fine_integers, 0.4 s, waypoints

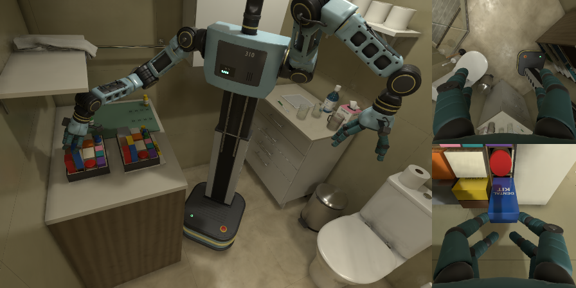R 522 -542 187, 35 -33 -87, 68 73 0, 42, tips 18 -30 131, 19 29 131, -19 17 129, -19 -17 129. L 326 464 461, 0 0 -100, 0 -100 0, 112, tips 19 66 131, 19 -66 131, -19 -66 131, -19 66 131. Base. Camera 1005 190 863, -75 -19 -64, -35 93 13
52234,-54171,18689,9722,24758,-2533,4217,1849,-2955,13094,1857,2882,13142,-1857,1695,12881,-1857,-1715,12857,32623,46393,46113,-31416,7,34,11170,1858,6606,13106,1857,-6613,13102,-1857,-6612,13102,-1857,6610,13103,0,0,0

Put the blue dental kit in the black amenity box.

52281,-54516,18594,9718,24874,-2463,2763,1849,-2154,12984,1857,1586,12882,-1857,1793,12905,-1857,-1801,12903,32548,46426,46122,-31419,7,39,11170,1858,6606,13106,1857,-6613,13102,-1857,-6612,13102,-1857,6610,13103,-8,-9,2
